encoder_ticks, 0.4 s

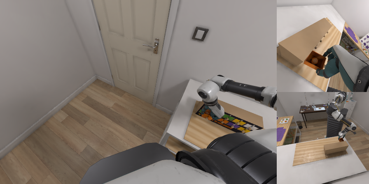R joints -29 85 97 -119 92 -34, 213 -529 137, 1 4 -100, -69 -73 -3, 30, tips 16 15 125, 15 75 125, 7 45 63, -10 43 56, -22 42 51. Torso joints 449. Base. Camera 62 -30 745, 59 -19 -78, -31 -95 0
1721,3018,3156,695,3089,1663,30,16,15,125,15,75,125,7,45,63,-10,43,56,-22,42,51,449,0,0,2048

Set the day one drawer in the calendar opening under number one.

1685,3065,3150,736,3049,1675,15,17,30,123,16,61,123,7,45,63,-11,43,55,-21,41,51,449,0,0,2048
